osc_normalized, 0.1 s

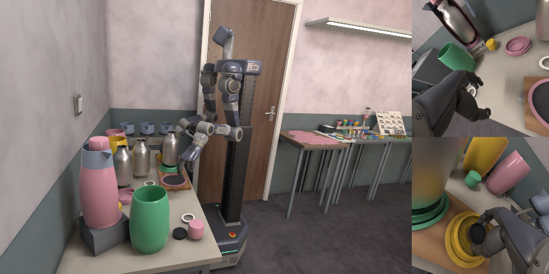R 375 -88 56, 0 -3 -100, 100 0 0, 49, tips 15 14 124, 24 79 125, 7 79 125, -10 42 56, -22 41 51. L 339 420 149, -1 0 -100, -78 -63 1, 58, tips 15 -10 124, 24 -84 125, 6 -84 125, -10 -40 66, -21 -39 59. Base. Camera 542 1388 635, -27 -92 -29, -96 26 8

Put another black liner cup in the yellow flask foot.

[0.002, -0.001, -0.004, -0.042, 0.002, 0.001, 0.28, 0.000, 0.000, 0.000, 0.000, 0.000, 0.000, 0.000, 0.000, 0.000, 0.000, 0.000, 0.000, 0.000, 0.000, 0.000, 0.000, 0.000, 0.000, 0.000, 0.000, 0.000, -0.23, 0.000, 0.000, 0.000, 0.000, 0.000, 0.000, 0.000, 0.000, 0.000, 0.000, 0.000, 0.000, 0.000, 0.000, 0.000, 0.000, 0.000, 0.000]
